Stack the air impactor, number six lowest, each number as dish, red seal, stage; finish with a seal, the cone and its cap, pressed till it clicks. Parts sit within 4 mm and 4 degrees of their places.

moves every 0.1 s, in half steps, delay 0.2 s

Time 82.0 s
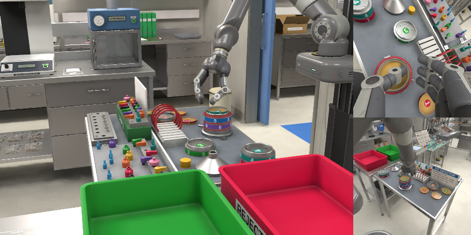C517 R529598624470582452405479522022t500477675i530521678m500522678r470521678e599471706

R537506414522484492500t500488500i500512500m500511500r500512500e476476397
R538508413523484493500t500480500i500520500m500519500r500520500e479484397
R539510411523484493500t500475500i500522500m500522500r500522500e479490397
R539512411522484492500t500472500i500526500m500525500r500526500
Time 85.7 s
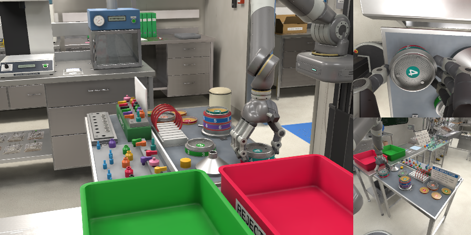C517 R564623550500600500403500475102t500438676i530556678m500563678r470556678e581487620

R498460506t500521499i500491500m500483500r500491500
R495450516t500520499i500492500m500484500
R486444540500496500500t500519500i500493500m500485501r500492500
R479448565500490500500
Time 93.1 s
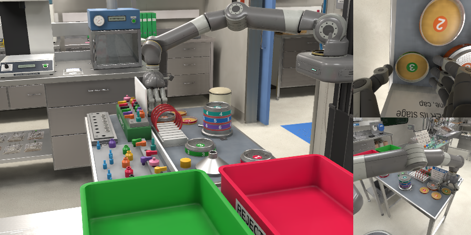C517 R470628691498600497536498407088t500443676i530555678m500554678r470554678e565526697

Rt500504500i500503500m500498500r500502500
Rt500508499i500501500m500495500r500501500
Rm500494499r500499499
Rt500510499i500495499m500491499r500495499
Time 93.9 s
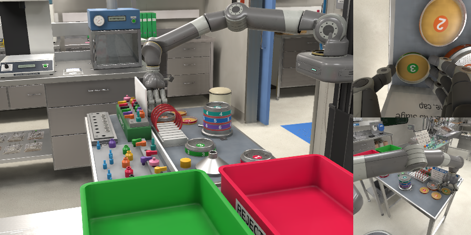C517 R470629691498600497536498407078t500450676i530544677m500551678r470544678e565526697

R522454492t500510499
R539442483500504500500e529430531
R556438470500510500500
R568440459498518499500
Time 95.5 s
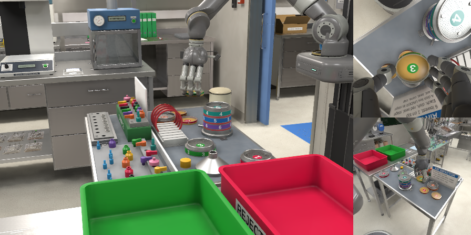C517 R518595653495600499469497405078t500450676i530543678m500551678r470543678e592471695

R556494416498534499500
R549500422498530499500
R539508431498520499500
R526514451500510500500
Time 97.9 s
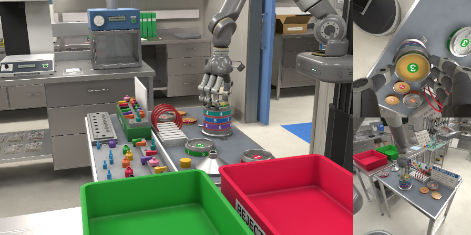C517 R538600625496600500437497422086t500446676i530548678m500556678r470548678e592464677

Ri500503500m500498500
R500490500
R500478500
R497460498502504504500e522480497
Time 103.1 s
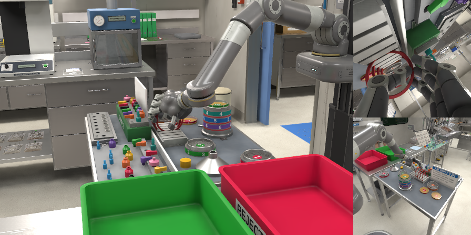C517 R481608609447547571421443479001t500488674i530506676m500512679r470505676e576513609

R515438510472496493500m500492497e507400572
R523446513466496491500
R529456512463496492500
R533462513463496492500
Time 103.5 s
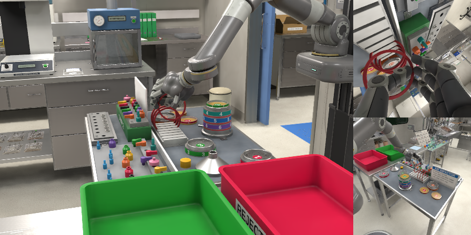C517 R484595611447559562419443486001t500488674i530506676m500512679r470504676e577496618

R536466516465496490500
R539472518465496490500
R541476519465496490500
R544480519465496490500
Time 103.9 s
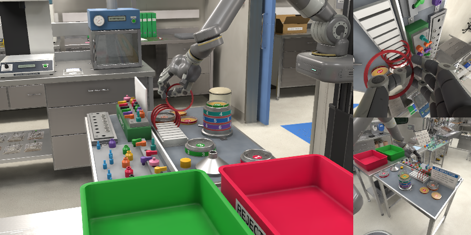C517 R491587613450576542416446498001t500488674i530506676m500512679r470504676e582477636

R544484519463496492500
R542488521463496492500
R544490522463494489500t500505498m500491496
R544494522463494489500e536476587
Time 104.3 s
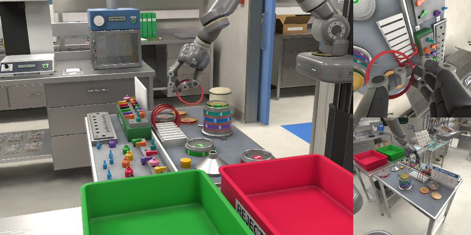C517 R501583617454587519413452508001t500488674i530506676m500512679r470504676e591464653

R544496522465496490500
R544500522465496490500
R544502522462494490500e531496583
R544506522463494492500e526506589
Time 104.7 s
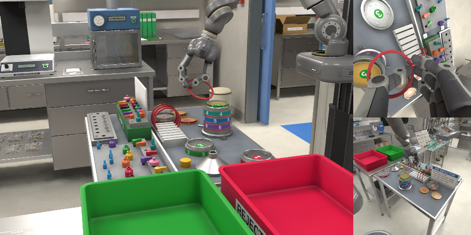C517 R511582621460591494409461516001t500488675i530506676m500512678r470504676e599458671

R541508522465496490500e519522602
R540516521465496490500e511540615
R537520521463494492500e508556626
R532528518468494492500e503568619
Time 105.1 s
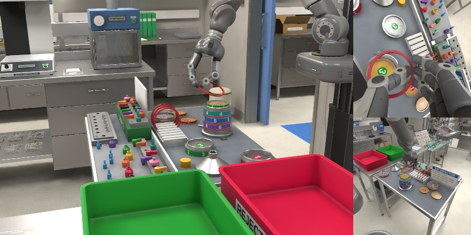C517 R521583625467589469406473522001t500488675i530506676m500512678r470504676e605458689

R527534514472496493500
R517532508482498496500
R508526503491500498500
R503516500497500498500
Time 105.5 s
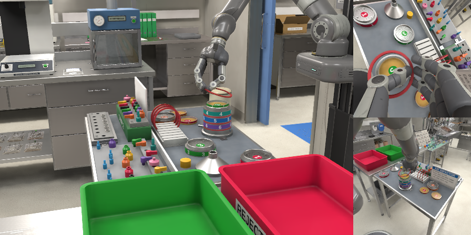C517 R527589628472582449404482523001t500488675i530506676m500512678r470504676e606471713

hold
hold
hold
R499508492503500505500
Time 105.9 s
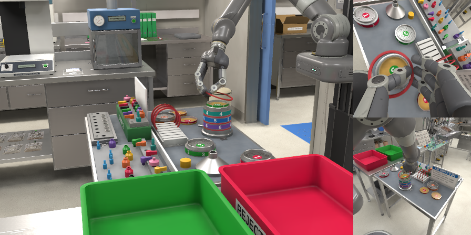C517 R528592629473581448404483524001t500488675i530506676m500512678r470504676e605476717

R498516486508502509500
R499518489507502508500
R499518494
R500516500502500501500
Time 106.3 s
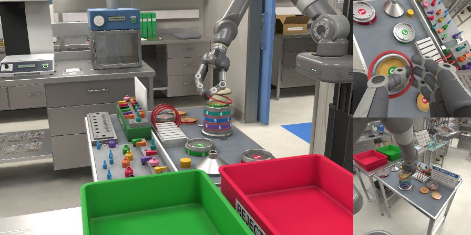C517 R527594627470581450405479523001t500488675i530506676m500512678r470504676e603473712

R499512502t500503499m500493497
R498508499t500501500m500497499
R497504500t500499500i500501500m500501500r500501500
R496502502t500498500i500503500m500502500r500503500
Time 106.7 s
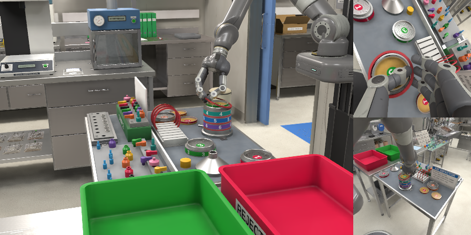C517 R527597626469581451405478523001t500488675i530506676m500512678r470504676e601472709

Rt500497500i500504500m500503500r500504500
Rt500496499i500505500m500504499r500505500
Rt500491500i500511501m500508499r500513501
Rt500493501i500510502r500512502
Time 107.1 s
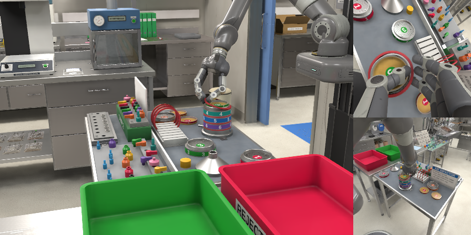C517 R527598627469581451405478523006t500485675i530509676m500515678r470507676e600473709

Rt500494501i500508502r500510502
Ri500504501
R500498500
R500488500i500502500
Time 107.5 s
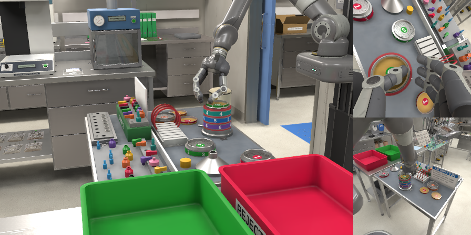C517 R527598627469581451405477523021t500478675i530519678m500522678r470519678e600473709

R501478498r500501500
R499472492
R496472479504498498500t500495500i500505500m500504500r500505500
R489486453511496493500t500487500i500513500m500512500r500513500e478480447
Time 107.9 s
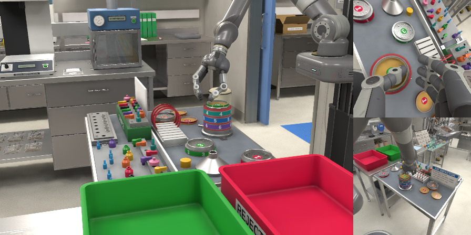C517 R527595626469582451405478523022t500477676i530521678m500522678r470521678e602472709

R484502426517494491500t500479500i500520500m500520500r500520500e452488422
R483516418523494487500t500474500i500523501m500523501r500525500e439498409
R483522421526494487500t500472500i500526500m500527500r500526500e438510411
R485528422526492487500t500472500i500528500m500528500r500528500e433528420
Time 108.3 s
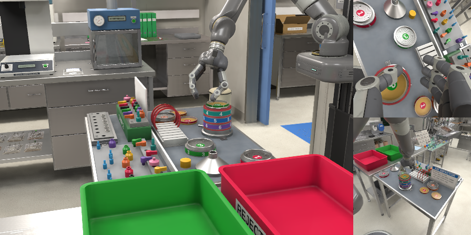C517 R525593615475587458404481518051t500462676i530537678m500537678r470536678e597469699

R486536420526492487500t500478500i500522500m500522500r500522500e428544420
R485544419528492487500t500485499i500513499e429550406
R483550418528492487500e435558388
R484556416530492485500e443566379
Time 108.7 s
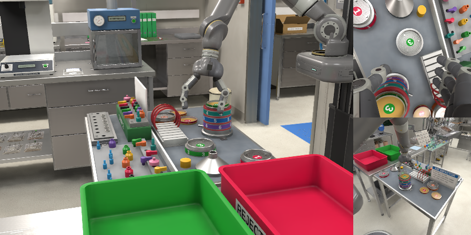C517 R522600598486596475401488509112t500433676i530567679m500567679r470567679e582475681

R488560427528492487500i500501500e452570383
R491560440523492490500t500499500
R495550461515496494500
R496534482
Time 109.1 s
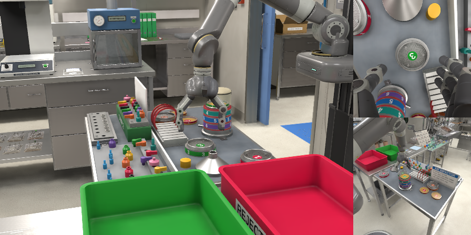C517 R519613581498600496400498502119t500428676i530570678m500570679r470570679e570490656

R498518496
R500504500499498502500
hold
R500500500500500500500
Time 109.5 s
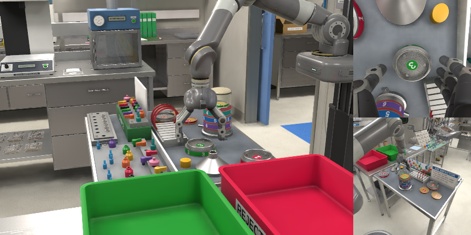C517 R519620578500600500400500501120t500427676i530570678m500570679r470570679e567498646

hold
hold
R500506500
R500516503
R500526503
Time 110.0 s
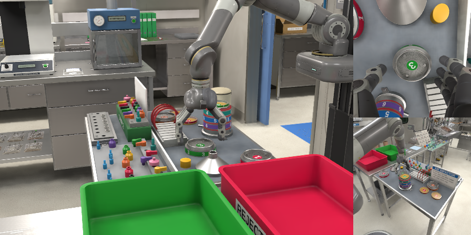C517 R519620578500600500400500500120t500427676i530570678m500570679r470570679e567498646

R499530502t500503500i500498500
R498528499t500511500i500490500m500491499r500491499
R500522500t500512500i500488500m500490499r500489499
R502516501t500510500i500488500m500489500r500489500
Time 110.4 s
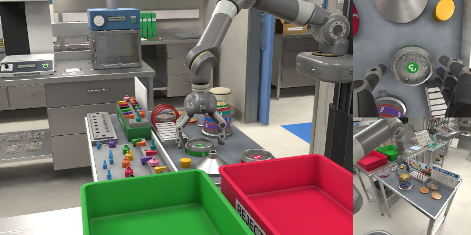C517 R519625578500600500400500500119t500428676i530570678m500570679r470570679e565501645

R500510500t500499501i500500501m500500501r500501501
R500508500t500508502i500498501m500494501r500498501
Rt500519501i500494501m500489501r500493501
Rt500523500i500490500m500487500r500490500
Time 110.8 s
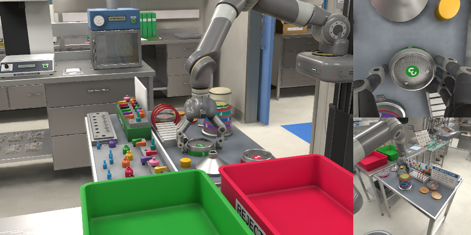C517 R519628578500600500400500500106t500434676i530558678m500564678r470560678e565503644

Rt500523499i500487499m500481500r500487499
Rt500524498i500487499m500479500r500487499
Rt500525498
hold
R500492500t500524498i500489499r500489499
R500482500
